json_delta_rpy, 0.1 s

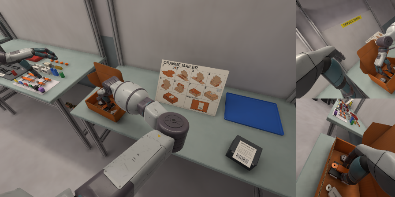R 738 138 39, -1 0 -100, 40 92 0, 27, tips 21 34 153, 30 81 155, 7 82 154. L 652 415 334, 47 -25 -85, -74 40 -53, 119, tips 21 14 152, 30 -129 154, 5 -130 154. Base. Camera 220 -422 772, 64 30 -71, 39 -92 -3

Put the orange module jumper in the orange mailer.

{"right": {"position": {"x": 0.8, "y": -0.2, "z": 15.0}, "grip": 0.25, "thumb": {"thumb_x": 0.9, "thumb_y": -2.1, "thumb_z": 0.0}, "index": {"index_x": 0.3, "index_y": 2.4, "index_z": 0.1}, "middle": {"middle_x": 0.0, "middle_y": 2.3, "middle_z": 0.0}}, "left": {"position": {"x": 11.8, "y": -19.2, "z": -1.0}, "rotation": {"roll": 0.1, "pitch": 0.2, "yaw": 0.3}}}
